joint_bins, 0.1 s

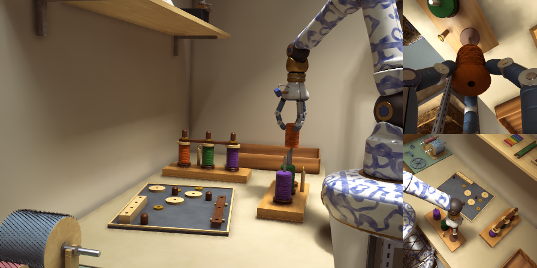R joints 45 12 -2 114 1 54 17, 329 -283 1023, 1 0 -100, 43 -90 0, 41, tips 0 -27 146, 26 15 147, -24 15 147. Torso joints 551. Base. Camera 258 1121 1189, 27 -95 -14, -96 -27 2

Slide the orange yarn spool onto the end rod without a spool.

128 131 128 131 128 121 128 46 128 128 128 128 128 128 128 128 128 128 128 128 128
